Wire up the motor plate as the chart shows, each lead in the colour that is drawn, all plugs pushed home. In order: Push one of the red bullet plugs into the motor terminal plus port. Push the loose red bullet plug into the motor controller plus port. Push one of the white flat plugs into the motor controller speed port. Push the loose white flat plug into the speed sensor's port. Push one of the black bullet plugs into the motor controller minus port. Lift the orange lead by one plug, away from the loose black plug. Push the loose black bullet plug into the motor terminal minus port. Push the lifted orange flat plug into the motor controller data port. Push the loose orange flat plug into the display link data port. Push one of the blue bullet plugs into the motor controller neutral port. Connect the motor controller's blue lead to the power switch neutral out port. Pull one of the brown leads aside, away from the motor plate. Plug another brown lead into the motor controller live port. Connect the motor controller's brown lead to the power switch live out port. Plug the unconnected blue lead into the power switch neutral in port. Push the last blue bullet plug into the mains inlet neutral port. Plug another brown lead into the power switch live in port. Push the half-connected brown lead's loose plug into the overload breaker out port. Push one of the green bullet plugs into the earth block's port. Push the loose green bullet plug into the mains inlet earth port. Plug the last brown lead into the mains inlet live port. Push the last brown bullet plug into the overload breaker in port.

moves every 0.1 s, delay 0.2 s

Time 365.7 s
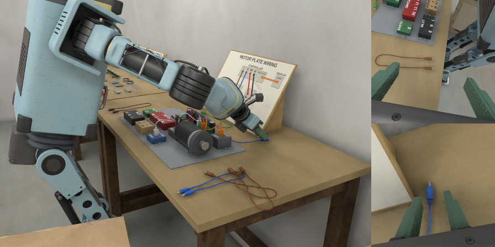C521 R578625541564571530541501409033e510559460 L408572655533571437411500454099e326566661

hold
R501500501500499499500
R502501503501498498500
R503502505501497497500
R503503505501497496490
R503503505501498496500
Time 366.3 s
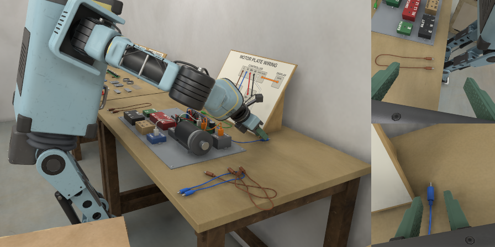C521 R578626542565570531543501410033e510559460 L407572655533571437411499454099e326566661

R502502505502498497500
R502502504502498497500
R503503503501498498500
R504504503
R504504502
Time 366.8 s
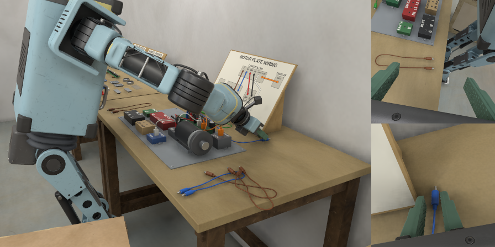C521 R580628545567565536547500412023e510562462 L407572655533571437411499454099e326566661

R503504502
R502504501
R500505500
R500506500
R500506500
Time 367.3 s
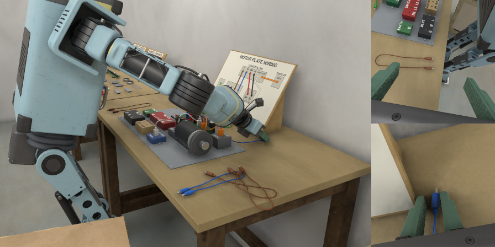C521 R581630546567565536548500412023e510563463 L407572655533571437411499454099e326566661

R500500500
hold
hold
hold
hold
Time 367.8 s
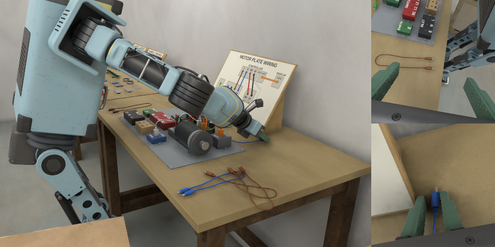C521 R581630546567564536548500412023e510564463 L407572655533571437411499454099e326566661

hold
R500500500500500500477
hold
hold
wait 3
R500484500499498502500
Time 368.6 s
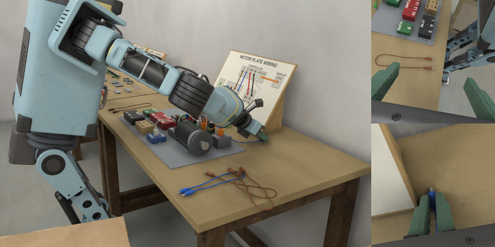C521 R581630546567564536548500412010e510564463 L407572655533571437411500454099e326566661

R498466501497495505500
R491455504494491509500
R483454506492487512500
R472454509489482514500e508461497
R461457513486479516500
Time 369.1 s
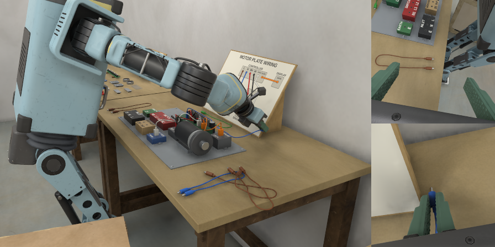C521 R579618546560570538554499416010e512555461 L408572655533571437411500454099e326566661

R453463516483477517500
R448469518481475517500
R445476519479475516500
R444481519477475514500
R444487519476474511500
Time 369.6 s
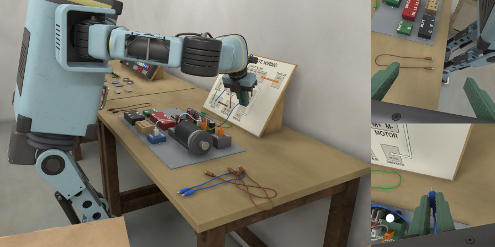C521 R558596553523592531582499443010e517539464 L407572655533571437411499454099e326566662

R444491519475474508500e512484556
R443496519474475506500e508485562
R442499519473475503500
R442504519474475501500
R441508520476476499500e489484578
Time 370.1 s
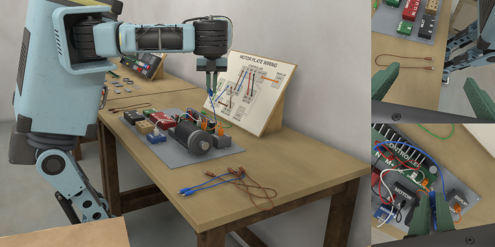C521 R527590563499600491599499488010e523530491 L408572655532571437411500454099e326566662

R443515519477478496500e479478582
R446521518479479494500e468484582
R456532514483482495500e466505570
R469541510487485495500
R483543505492490497500
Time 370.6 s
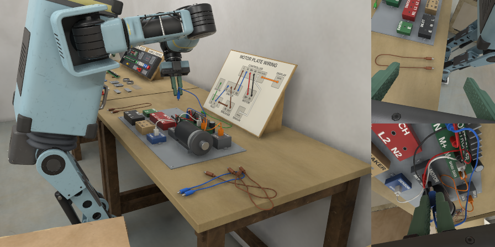C521 R496597573517585450595500532010e515523534 L407572655532571437411499454099e326566662

R494535502497496498500
R499522500
R500509500
hold
R500500500
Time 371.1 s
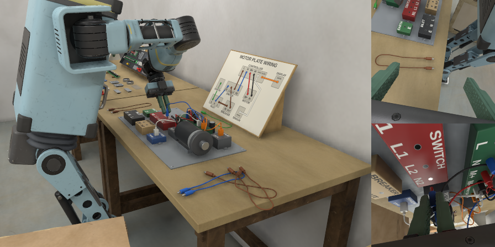C521 R487616576530576442589500546010e505535550 L408572655532571437411499454099e326566661

hold
R500502501
R499503504
R499504504
R500504502
R500504500
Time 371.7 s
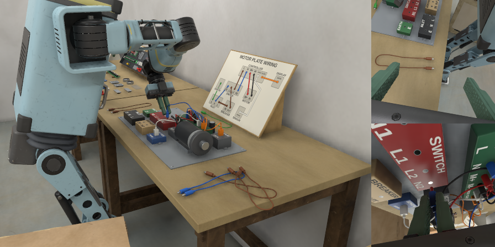C521 R487617577530576443589500546010e504536551 L408572655533571437411499454099e326566661

R500503499
R500503500
R500503500
R500503500
hold
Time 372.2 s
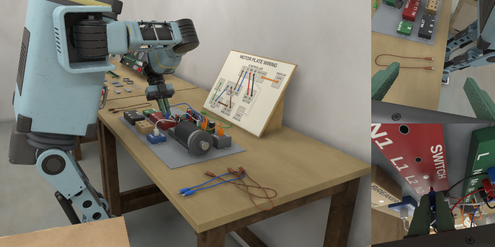C521 R487619577530576442589500546010e504537551 L407572655533571437411499454099e326566661

hold
hold
R500503501
R500505501
R500507500
R500509500
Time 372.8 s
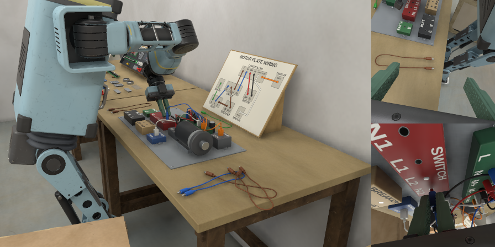C521 R487619577530576442589500546011e503538551 L407572655533571437411500454099e326566661

R500510500
R500511500
R500511500
R500513500
R501500501500500500500
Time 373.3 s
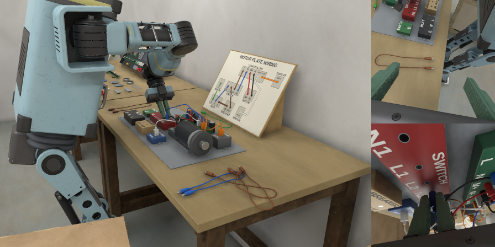C521 R487621577531575441589500546011e503539552 L407572655533571437411500454099e326566661

R500499501502500501500
hold
hold
hold
R500499501
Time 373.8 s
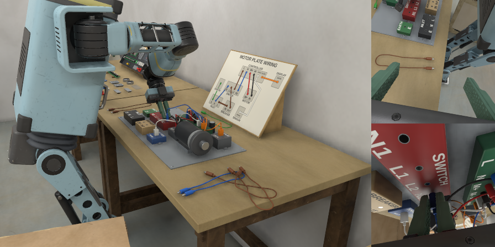C521 R487621577530576442589500546011e503539552 L408572655533571437411500454099e326566661

R500499501500500501511
R500499501501500501500
hold
hold
R500498500
R498485504
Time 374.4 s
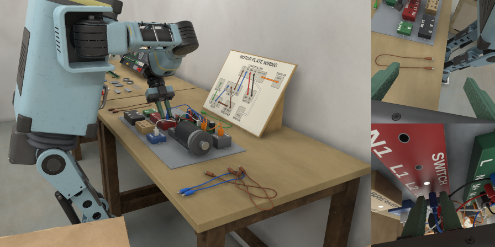C521 R487621577529576443589500546022e504539551 L407572655533571437411500454099e326566661

R496469509500500500512
R494456511500500501500
R496450508501499504500e501464497
R508460488502499513500e517462473
R521474464504500522500e536475442
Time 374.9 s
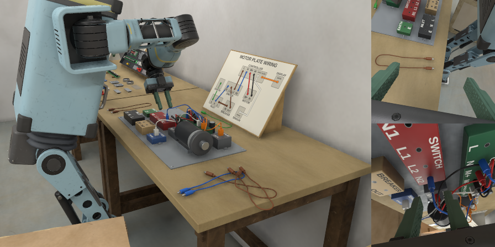C521 R485606581529577443589501546034e504527551 L407572655533571437411499454099e326566661

R529487451505501529500e543493421
R530493447506502532500
R529497447507505532500
R529499448507507531500
R529501448508509529500
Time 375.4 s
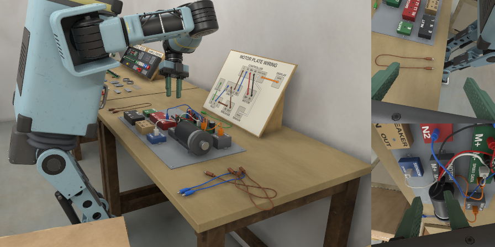C521 R496595562495587450582533548034e520522520 L408572655533571437411499454099e326566661

R529502448509510526500
R529503448512512522500e490514434
R529504448515513518500e485511438
R529506448518513512500e480510440
R528508448521512507500e476510444
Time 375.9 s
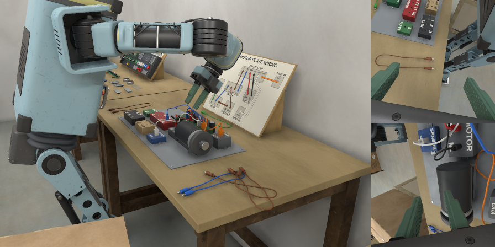C521 R512595534444578472564562544034e521532478 L408572655533571437411500454099e326566661

R529508449525511503500e473508449
R529510449528510501500
R528514449530509498500
R527516451531507496500
R524519458528504495500
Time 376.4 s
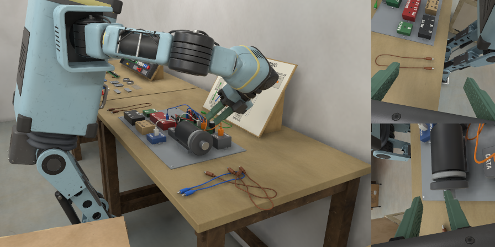C521 R530600503433570524568546557034e505538446 L407572655533571437411500454099e326566661

R520521464524501496500
R516521471521500496500
R511523481517500497500
R506525490512499498500
R503526494510499499500
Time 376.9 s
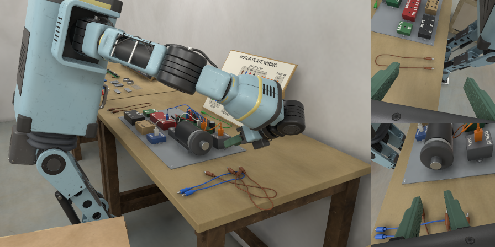C521 R541610483439556557574513566034e505546446 L407572655533571437411500454099e326566661

R500527498507499499500
R496528503503499499500
R495521505
R497510503
hold
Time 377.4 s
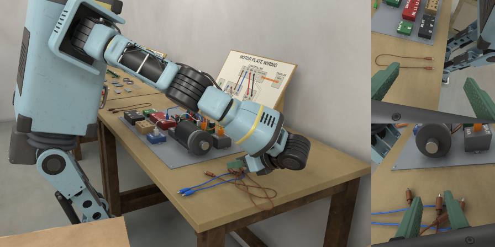C521 R542624480440547565573500568034e509561459 L408572655533571437411499454099e326566661

hold
R501500498496507499497
R502499495493513498500
R502496492491516497492e482469459
R503491492489520496500e477465456
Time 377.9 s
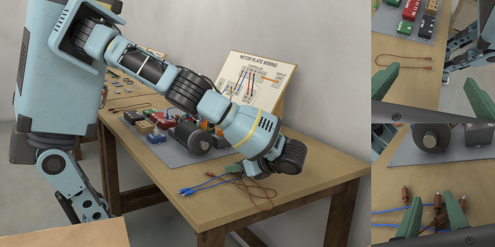C521 R541627481443549566576501565030e507561456 L408572655532571437411499454099e326566661

R503485491488523496500e469463455
R504486489487526495494
R503496486484530495500
R502504485483531495500
R503507490485528495500
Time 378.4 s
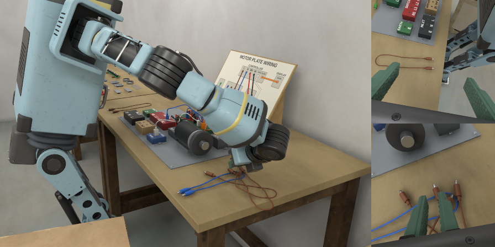C521 R543622476474567570595505530016e493543433 L408572655533571437411500454099e326566661

R503510495489521496500
R502511499495510498500
R501511500
R501509501
R500506500500500499484
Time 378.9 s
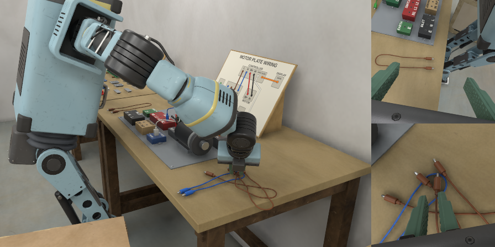C521 R544626471507582557599501487016e480535424 L407572655533571437411499454099e326566661

hold
R499500500500500500500
R500500500
hold
hold
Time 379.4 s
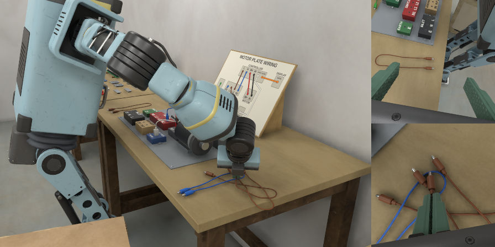C521 R544628472507582557599500487001e481536425 L407572655533571437411500454099e326566661

hold
hold
R499495499
R499490498
R499485495500498500500
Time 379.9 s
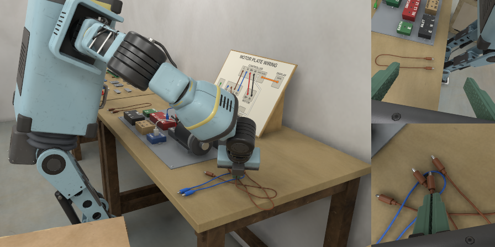C521 R544628472507582557599500487001e481536425 L407572655533571437411499454099e326566661

R497483492500494500500
R495486487501486500500
R494491480502478501500
R494496475502472501500
R493500473502469501500
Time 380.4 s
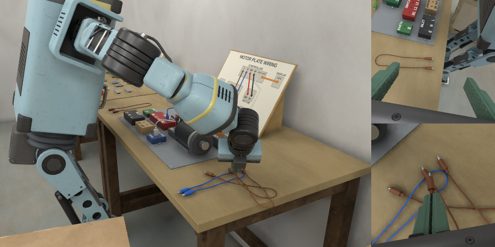C521 R543621468501582558600500498001e479534423 L407572655533571437411500454099e326566661

R493504474502469501500
R494508476501469501500
R495512481501471501500
R496515487501474501500
R498515493501482501500
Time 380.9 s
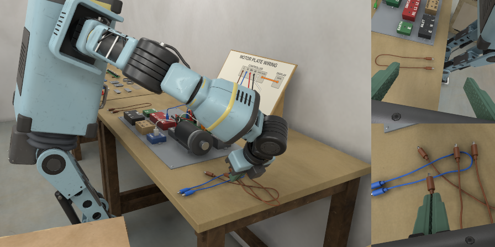C521 R539622453466580550583500556001e492542432 L407572655533571437411499454099e326566661

R499512497500490500513
R499507498
hold
hold
hold
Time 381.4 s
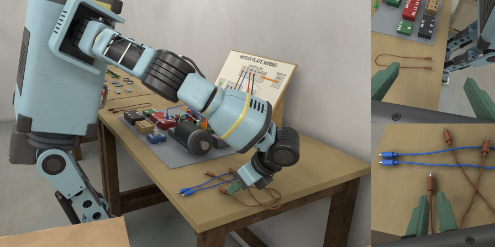C521 R538628450455579542568500574014e497547438 L408572655533571437411499454099e326566661

hold
hold
R501491503
R501483508500499501510
R502479522e497486495
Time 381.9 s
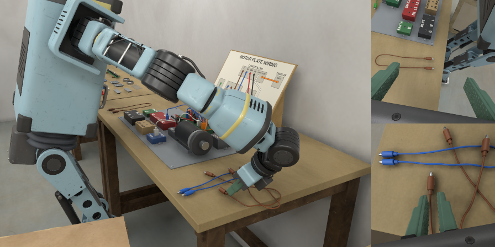C521 R538628450455579542568500574014e497547437 L407572655533571437411499454099e326566661

R504480537502501502509
R506485549510503509500
R508493552517505517500
R507506540516505517500
R503515524512503512500
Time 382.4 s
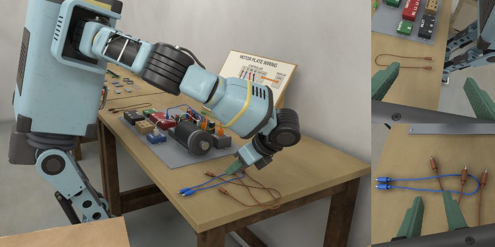C521 R540618465451573547568500573030e498543438 L407572655533571437411500454099e326566661

R500517515510503509500
R499515513507502507500
R499512510503501503500
R500507506
R500503502
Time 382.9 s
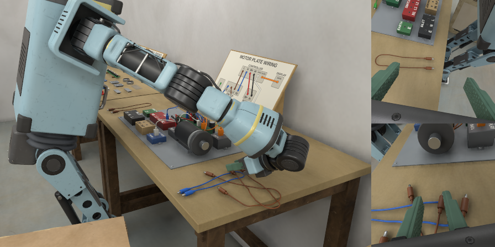C521 R541625479440548564573500568030e508561458 L407572655533571437411500454099e326566661

R500501501500500500500
hold
hold
R500501500498502499500
R500501500495506497500
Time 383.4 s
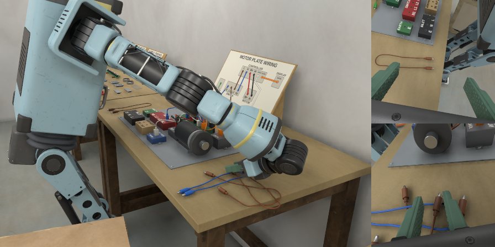C521 R541626481440547565573500568030e509563460 L407572655533571437411499454099e326566661

R500501500493509495500
R501502501493510495500
R501503501492510495490
R501503501492511494500
R500503500492511494500
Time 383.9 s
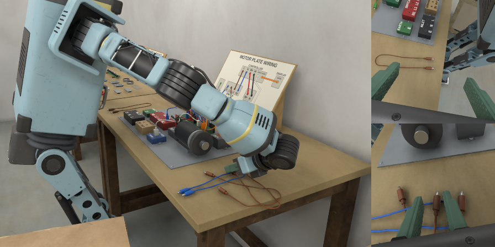C521 R542628481452558566582502558030e504555448 L407572655533571437411500454099e326566661

R500503500492510494500
R500503500493508495500
R500504500497505498500
R500506500
R500506500500500500500
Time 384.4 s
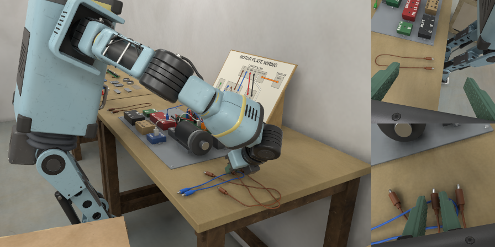C521 R542629481470571564591500542020e496546436 L407572655533571437411500454099e326566661

R500505500
R500506500
R500500500
hold
hold
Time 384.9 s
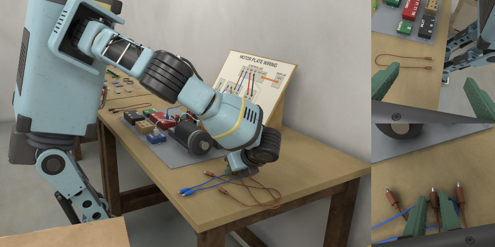C521 R542631482471570565591500542020e496547437 L407572655533571437411500454099e326566661

hold
hold
hold
R500500500500500500480
hold
hold
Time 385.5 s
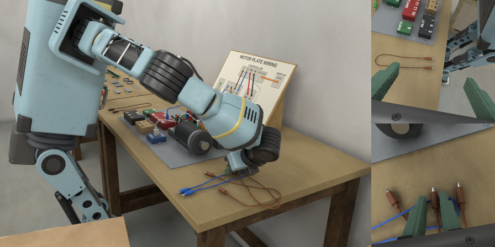C521 R542631482470571564591500542019e496547437 L407572655533571437411500454099e326566661

hold
hold
hold
hold
R502492501499500499500
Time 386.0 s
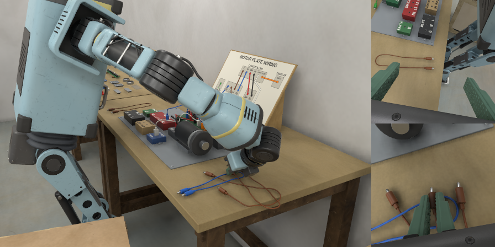C521 R542631482470571564591500542010e496547436 L407572655533571437411500454099e326566661

R505483503499499497500
R508477504498498496500
R510475504498497495500
R511473504497497494500
R511471504497497493500
